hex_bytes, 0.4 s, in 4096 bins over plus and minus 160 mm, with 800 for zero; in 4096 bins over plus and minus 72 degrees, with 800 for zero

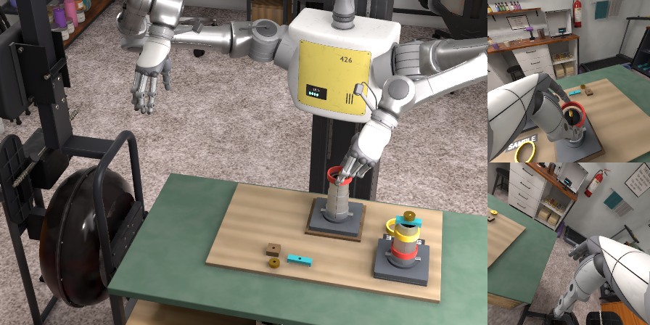R -226 908 1576, 0 100 0, -40 0 -92, 104, tips 9 -10 133, 25 112 135, 7 113 135, -11 113 131. L 224 1006 1377, -46 88 11, 24 0 97, 35, tips 13 -15 134, 17 -83 135, 7 -49 68, -11 -46 60. Base. Camera 2029, -1 58 82, 100 1 0

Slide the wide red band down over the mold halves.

8017FC7FE8008008000008008008008008008008008008008008008007B7805883800800800CF9800800800800800800800800800800800800800800800
